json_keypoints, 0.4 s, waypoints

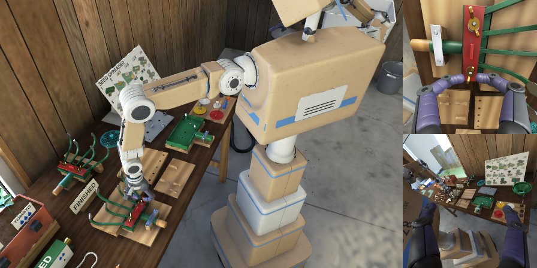R 339 -123 1351, 7 91 -40, 86 -26 -44, 126, tips 0 -74 146, 0 74 147. L 42 633 895, 0 0 -100, 63 78 0, 18, tips 0 18 130, 0 -17 130. Base. Camera -689 665 1955, 66 -27 -71, -39 -92 -1
{"right": {"points": [330.5, -232.6, 1399.4, 276.2, -104.1, 1382.8, 402.0, -142.2, 1319.1], "thumb": [0.0, -74.4, 146.1], "index": [0.0, 73.7, 146.7]}, "left": {"points": [41.9, 633.2, 1015.3, 53.7, 648.2, 895.3, 29.7, 618.4, 895.3], "thumb": [0.0, 17.7, 129.9], "index": [0.0, -17.1, 130.4]}, "base": [0.0, 0.0, 0.000]}

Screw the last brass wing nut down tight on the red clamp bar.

{"right": {"points": [330.3, -232.9, 1399.4, 275.9, -104.4, 1382.9, 401.8, -142.3, 1319.2], "index": [0.0, 73.6, 146.8]}, "left": {"points": [42.0, 633.1, 1017.8, 35.7, 651.2, 897.8, 47.9, 615.0, 897.7], "thumb": [0.0, 18.4, 129.8], "index": [0.0, -17.1, 130.3]}, "base": [0.0, 0.1, 0.000]}
